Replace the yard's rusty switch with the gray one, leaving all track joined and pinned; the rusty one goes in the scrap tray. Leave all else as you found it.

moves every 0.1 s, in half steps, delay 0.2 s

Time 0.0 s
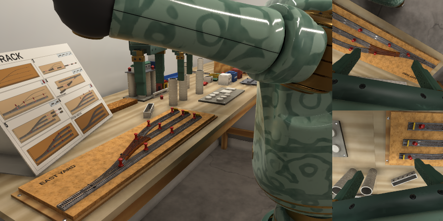C518 R516547492499600500469500405110e570500540 L491537406500600499469499405110e478491335

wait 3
Re501494499 Le501496499
Re503490497 L500502500e503492500
R501502499e503488497 Le504490499
Re503486497 Le504490499
Re506484497 Le506488497
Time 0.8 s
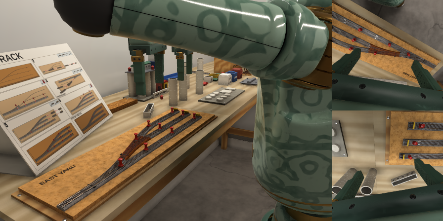C518 R516547492500600500469500405110e571499539 L491537406500600499469499405110e479490335

Re504482496 Le506486497
Re504478496 Le507484496
Re504478496 Le507484499
Re504478496 Le507482499
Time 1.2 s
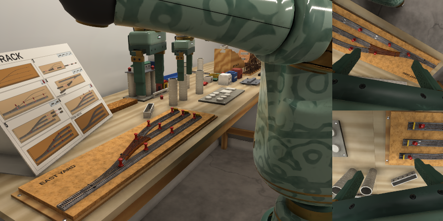C518 R516548492499600501469500405110e572495539 L491537406500600499469499405110e480487335

Re504482496 Le507486499
Re504478496 Le507484499
Re503478494 Le507482499
Re503478494 Le507484499
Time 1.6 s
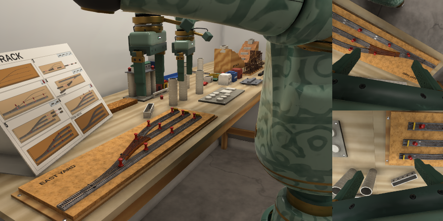C518 R516548492500600501469500405110e572490538 L491537406501600499469499405110e481483334

Re503476494 Le507482499
R501498499e503478494 Le507482499
Re503478494 Le508482500
Re502476493 Le508480500
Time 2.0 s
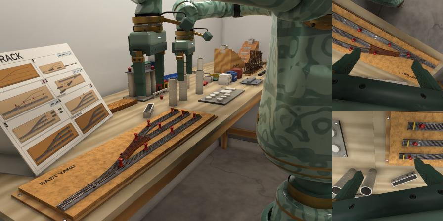C518 R516548492500600501469500405110e573485536 L491537406500600499469499405110e483479334

Re502474493 Le508480500
Re502474493 L500500497e508480500
Re500476494 Le507480502
Re500482494 L500498500e506484503
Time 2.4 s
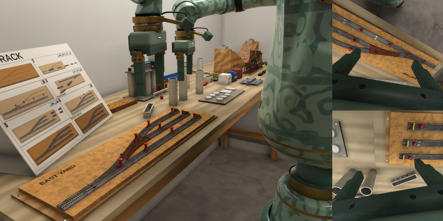C518 R516548492500600501469500405110e573480535 L491537406501600499468500405110e485475334

R500496500e502486496 Le504488502
Re502488496 Le504490502
L501498499
hold
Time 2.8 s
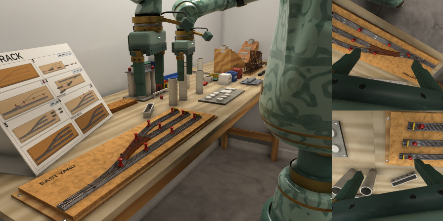C518 R516547492500600501469500405110e573475534 L491537406501600499468500405110e486471334

Re500494500 Le501496501
hold
hold
hold
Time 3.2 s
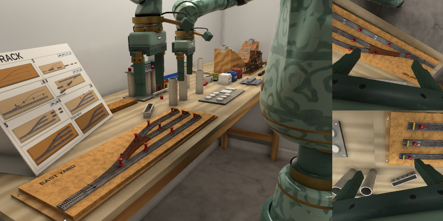C518 R516548492500600501469500405110e573474533 L491537406501600499468500405110e487470334

hold
B500499501
B500495508
B501487522
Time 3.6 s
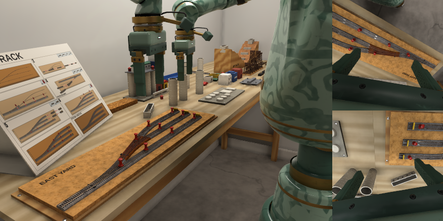C518 R516547492500600501469500405110e573474533 L491537406501600499468500405110e487470334

B503478538
B504470551
B505465560
B506462566
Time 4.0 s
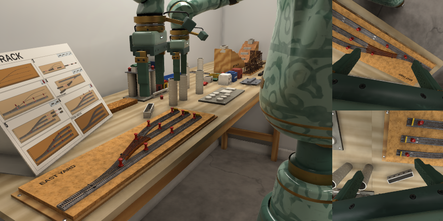C518 R510547492499600501477501403110e566474537 L493537404500600500477500403110e492470333

B506460568
B506461566
B505465560
B504471550
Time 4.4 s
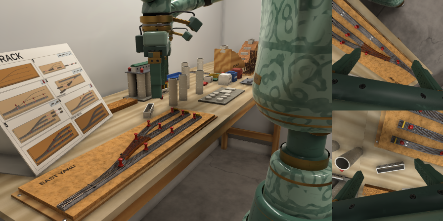C518 R496547490499600501497501400110e542474545 L496537401501600500497500400110e510470331

B503478537
B502487523
hold
hold
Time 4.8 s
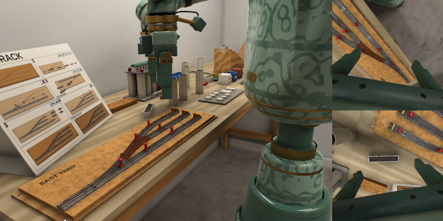C518 R486547488499600500511500401110e521474549 L499537400501600500511500401110e524470332

hold
hold
hold
R507504496500518500460 L507486480
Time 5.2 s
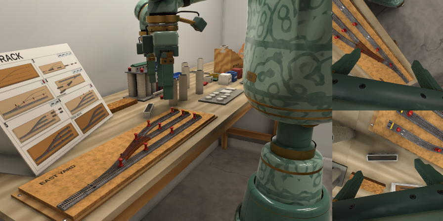C518 R486547487499600500512501401110e520474549 L499537399501600500511500401110e525470332

R516508488500538500460 L513474455
R525510483500552500460 L522482432
R528512483500562500460 L525496420499500501500
R529514482500566500465 L520508433
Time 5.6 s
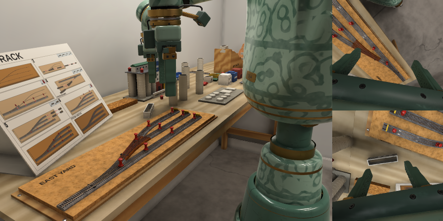C518 R488549486499600500493500400057e520475549 L501534393500600500511500401110e528468328

R528516483500568500500 L512512457
R528516483500568500500 L508510479
R528514483500566500500
R528514483500566500500
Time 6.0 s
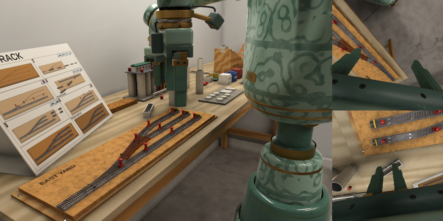C518 R494552482499600501445500417021e520480548 L504535380500600500511500401110e538468317

R529516482500568500500
R529516482500568500500
R526514481500568500500
R528514480500568500500
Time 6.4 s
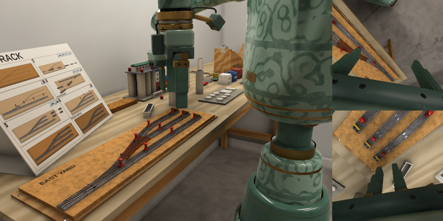C518 R500556477500600501411500455021e520486546 L504536380500600499511499401110e539468317

R529514482499566501500
R528514483500566500500
R528516483500566500500
R526520484500562500500
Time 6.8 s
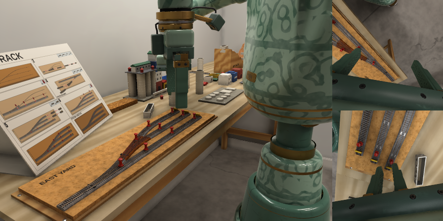C518 R506559473499600500400499505021e521493544 L504536380500600499511499401110e539468317

R522522485500554500500
R516526488500540500500
R512528492501526501500e503516492
R506518497500514500500e499504496
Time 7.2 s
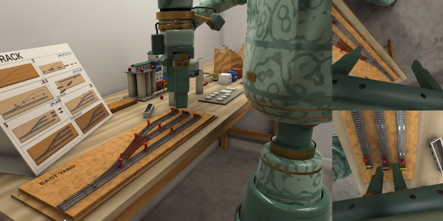C518 R511564469500600500412500547021e522500541 L504536380500600499511499401110e538468317

R501506499
hold
L500498500
hold
